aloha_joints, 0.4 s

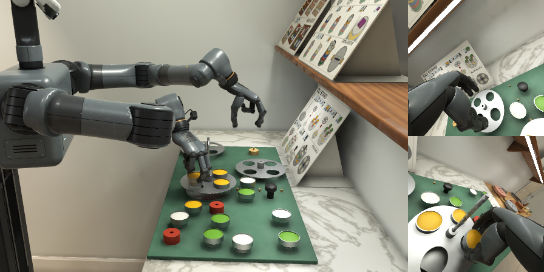R joints 78 42 -82 119 64 -114 151, 495 -62 90, 0 0 -100, 50 -87 0, 43, tips 18 16 124, 26 75 124, 6 76 125, -14 43 56. L joints 78 42 -62 93 53 -82 66, 678 39 216, 0 0 -100, -100 0 0, 60, tips 16 -8 124, 27 -84 125, 6 -85 125, -13 -40 67. Torso joints 650. Base. Camera 344 -1139 561, 15 94 -31, 99 -16 0
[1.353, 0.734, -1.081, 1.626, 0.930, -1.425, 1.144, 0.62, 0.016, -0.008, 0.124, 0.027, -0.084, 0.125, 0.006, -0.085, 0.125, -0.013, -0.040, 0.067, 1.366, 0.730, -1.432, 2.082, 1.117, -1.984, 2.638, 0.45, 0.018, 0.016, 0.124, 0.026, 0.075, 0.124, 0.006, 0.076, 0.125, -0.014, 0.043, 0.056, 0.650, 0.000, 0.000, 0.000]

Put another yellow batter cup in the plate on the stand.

[1.340, 0.733, -1.089, 1.630, 0.917, -1.413, 1.150, 0.62, 0.016, -0.008, 0.124, 0.027, -0.084, 0.125, 0.006, -0.085, 0.125, -0.013, -0.040, 0.066, 1.369, 0.732, -1.488, 2.070, 1.102, -1.915, 2.653, 0.30, 0.019, 0.038, 0.120, 0.025, 0.065, 0.122, 0.006, 0.065, 0.122, -0.013, 0.043, 0.057, 0.659, 0.000, 0.000, 0.000]
